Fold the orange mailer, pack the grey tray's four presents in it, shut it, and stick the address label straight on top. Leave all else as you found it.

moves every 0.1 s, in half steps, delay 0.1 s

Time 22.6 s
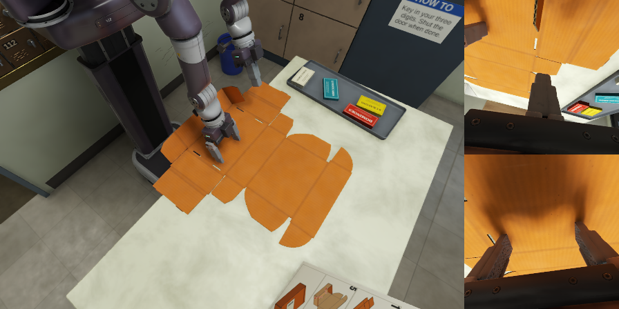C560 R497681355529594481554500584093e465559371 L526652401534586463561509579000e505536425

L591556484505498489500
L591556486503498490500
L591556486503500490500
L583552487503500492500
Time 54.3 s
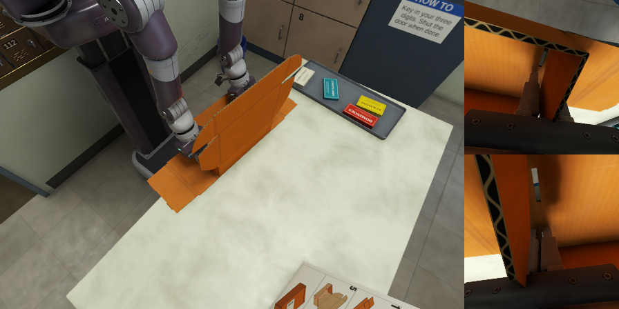C560 R479681341533590472565500576007e458559359 L517678393532591474563500578013e496557412

hold
L507516495496500497497
hold
hold
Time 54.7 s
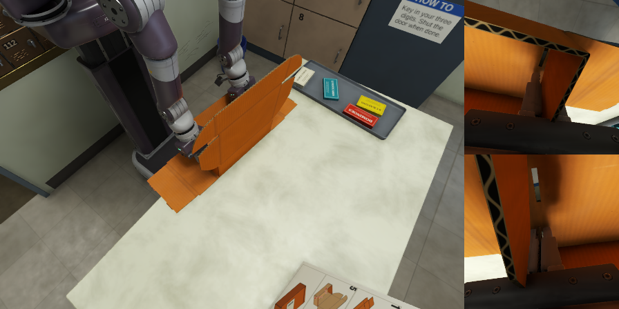C560 R479681340533590472565500576007e458559359 L517678392532591473563500578008e496558412

L508520497
L508524497
L508526497497500494500
L508530497
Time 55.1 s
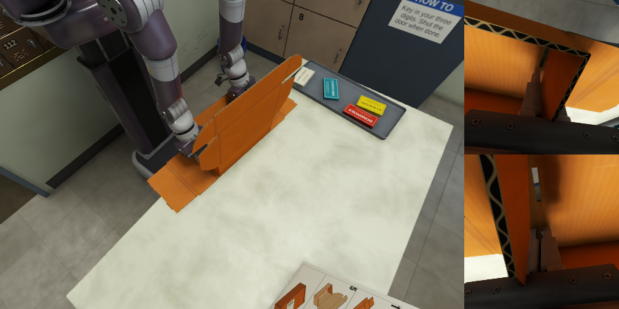C560 R479680340533590472565500576007e458559359 L517678392532591473563500578008e496558412

hold
hold
hold
L503524496495504493505
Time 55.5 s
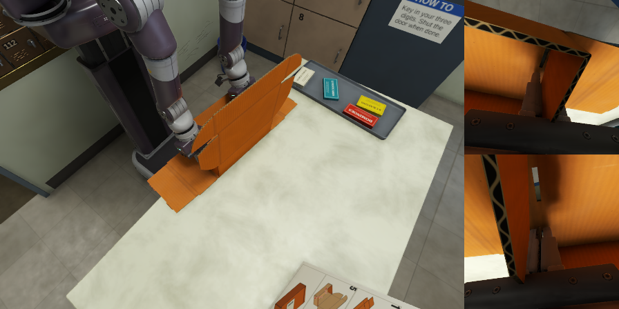C560 R479680340533590472565500576007e458559359 L517679392532591474563500578008e496558412

L499522494495508493517
L497518494495510493500
L497514494495510495505
L505514491495508495500
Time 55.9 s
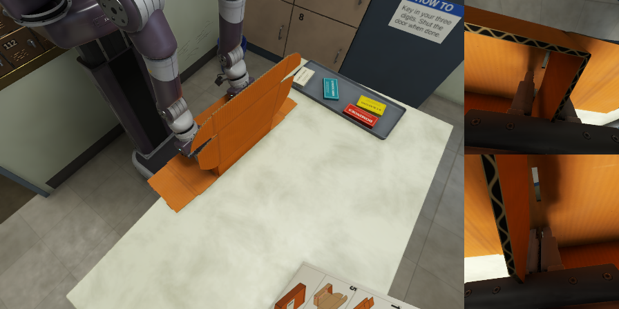C560 R479680341533590472565500576007e458559359 L516678391530591472568500573030e496558411

L514514486493504495505
L524512481
L527512476495500495505
L525514478
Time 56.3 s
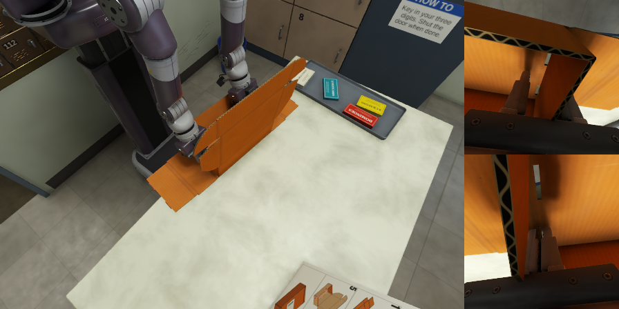C560 R479680340533590472565500576008e458559359 L518678389530591471569500572040e497558412

L523514479496500497497
L516514486
L506508499497500496497
L498502502497500496500
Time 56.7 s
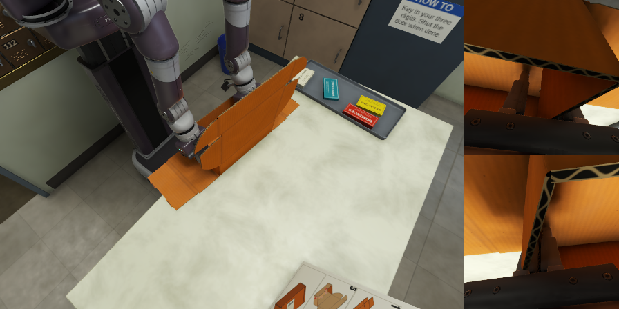C560 R480681341533590472565500576007e458559359 L522680386531590470569500572034e497559411

L496502503498500498497
hold
L498504502498500498497
hold
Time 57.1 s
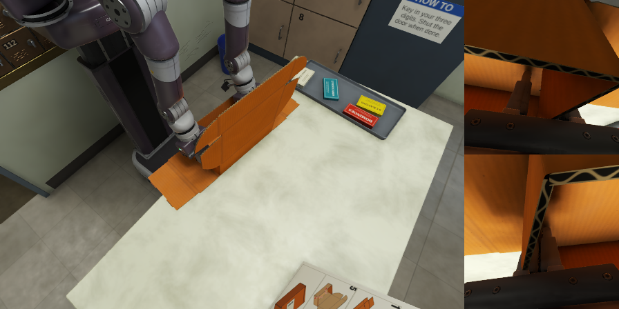C560 R480681341533590472565500576007e458559359 L522680386532590470569500572028e497560411

L499502504500500498497
hold
L496504503498500500497
hold
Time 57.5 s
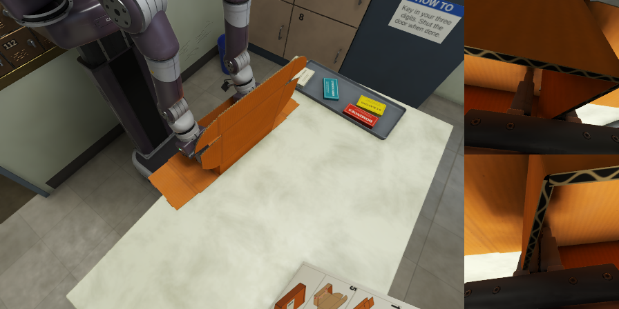C560 R480681341534590472565500576007e458559359 L522680386532590470569500572022e497560411

hold
hold
L498502502500500498497
L498504502
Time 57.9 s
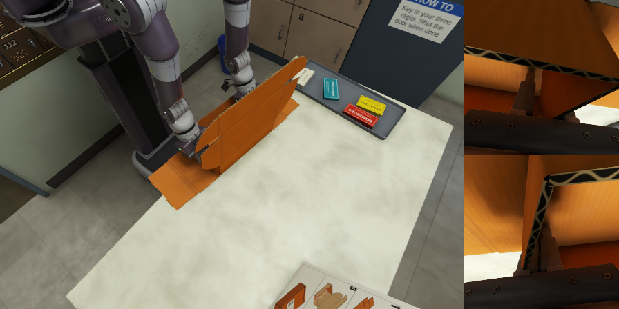C560 R480681341534590472565500576007e458559359 L522680386531590470569500572019e497560411

L498504502498500498497
hold
L496504503498500498497
hold
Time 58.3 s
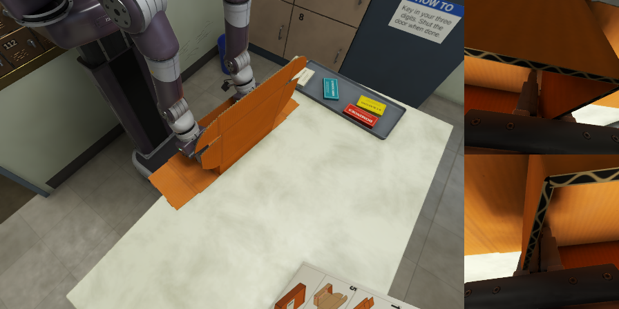C560 R480681341534590472565500576007e458559359 L522680386532590470569500572013e497560411

L497504504500500498497
hold
L496504503498500500497
hold
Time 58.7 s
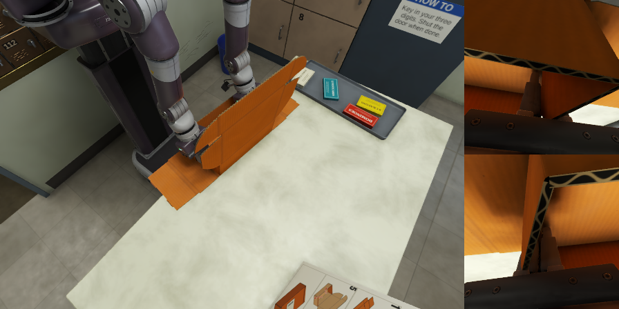C560 R480681341534590472565500576007e458559359 L522680386531590469569501572008e497560411

L498506502500500498500
L499508504
L498512502
L496516503
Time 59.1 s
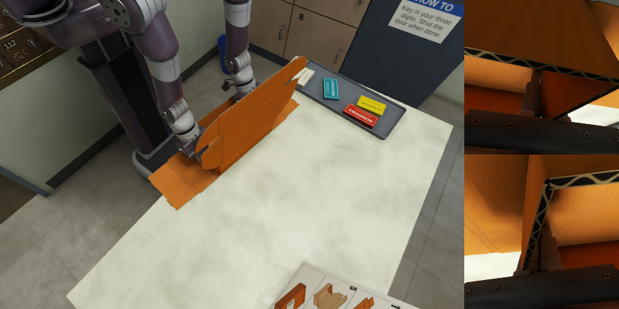C560 R480681341534590472565500576007e458559359 L522680386531590470569501572008e497560412

L496516503
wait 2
L497510504
R500502502 L497504504
R502502502498496500500 L495504509497496496500
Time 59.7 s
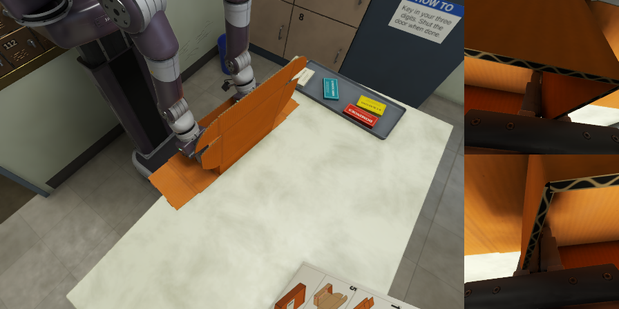C560 R480681341534590472565500576007e458559359 L522680386531590470569501572008e497560412

R506502501498492500500 L492504513499492496500
R506502501498490500500 L490504513500490498500
R508502499498490500500 L490504513500490498500
R508502499498490500500 L490504513500490498500
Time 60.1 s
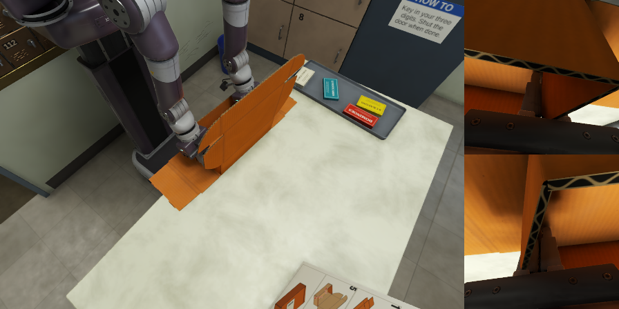C560 R481681341535590474561500580007e458559358 L521680388532590471565501576008e496560411

R508502499498490500500 L489504512500490498500
R508502501498490500500 L489504512500490498500
R508502501498490500500 L489506512500492498500
L493510509500494498500
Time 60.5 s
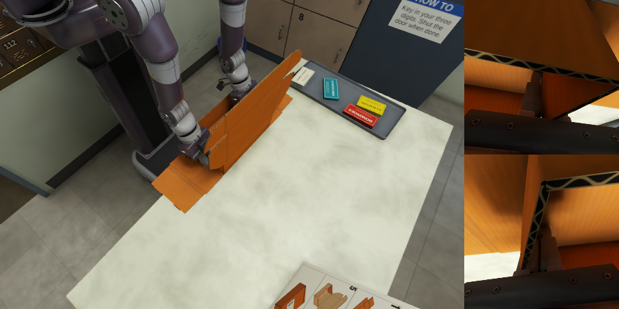C560 R483681340536590476555500583007e458559357 L519680390534590474560501580008e495559411

L495516505
L495516505
hold
hold
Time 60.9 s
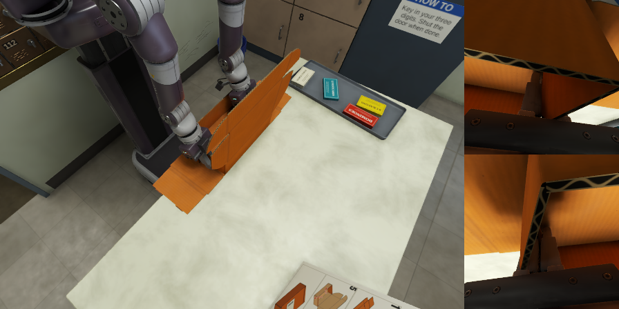C560 R483681340537590476554500584007e458559357 L519680390535590474559501581008e495560411

R500502500498498500508
R502500500 L495516505
R502498498
R502496498
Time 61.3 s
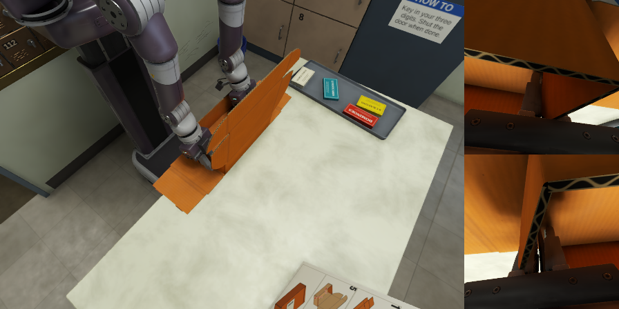C560 R483681340537590476553501585015e458560357 L519680390535590474559501581008e495560410

hold
R500496500
R500498502500500500495
hold
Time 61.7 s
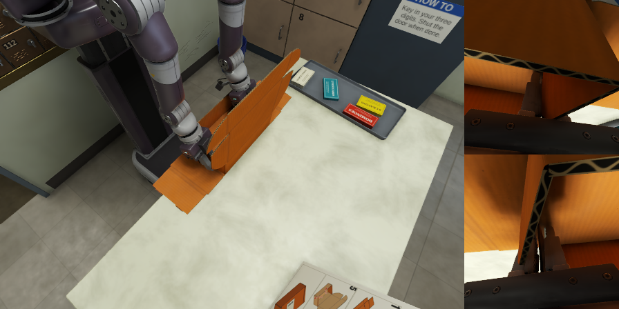C560 R484680340537590476553501585010e458559357 L519680390535590474559501581008e495559410

R498500500500500500497
hold
R500498500500498500497
hold
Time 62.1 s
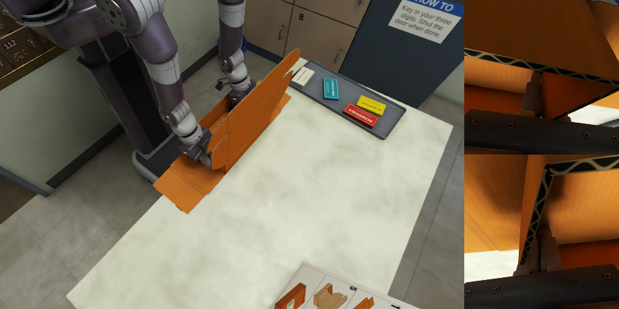C560 R484680340537590477553500585007e457559357 L519680390535590474559501581008e495559411

hold
R500498502498500500500
hold
hold
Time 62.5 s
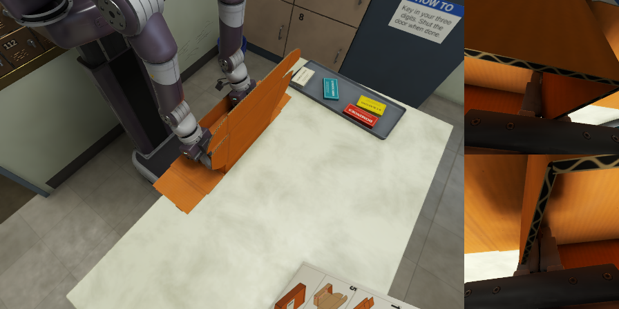C560 R484680340537590477554500584006e457559357 L519680390535590474559501581008e495559411

R498502502 L495516505499500496509
R498506502
R498508502 L495518505500498498500
R498510502 L497518506502498500500
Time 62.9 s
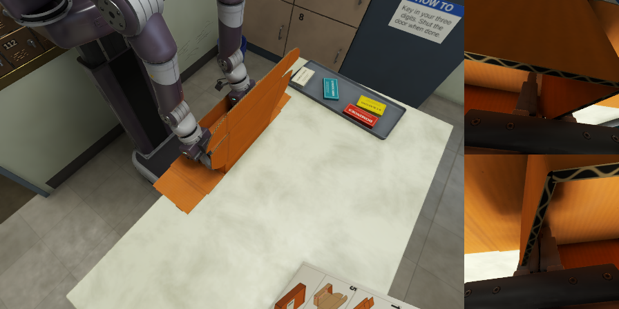C560 R484680340538589476554500584006e457560357 L519680390535590474559500581017e495560410

R498510502 L497518506502500502500
R498512502 L497518506503500504495
hold
L497518504500500502496
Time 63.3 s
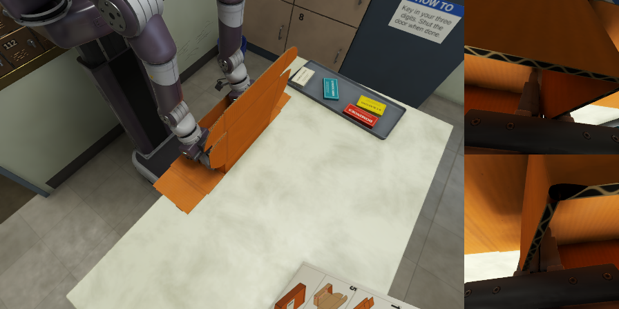C560 R483681340539589476554500584006e457560357 L519680390534591475558500581013e495560410

hold
L497518504502500500497
hold
hold
